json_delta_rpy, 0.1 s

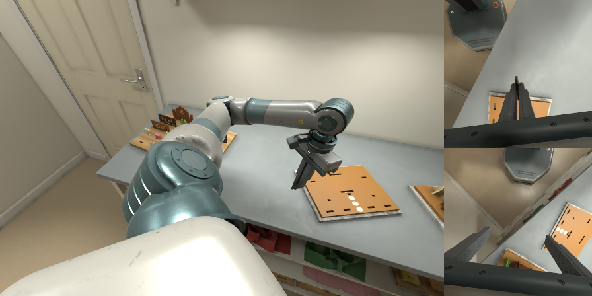R 601 -25 300, 0 0 -100, 0 100 0, 128. L 453 323 109, -1 0 -100, 0 100 0, 5. Base. Head 69 43. Camera 86 79 605, 26 68 -68, 93 -36 0

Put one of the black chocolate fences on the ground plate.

{"left": {"position": {"x": 16.5, "y": -17.2, "z": -2.7}, "rotation": {"roll": 0.0, "pitch": 0.0, "yaw": -3.0}, "grip": 0.00}}
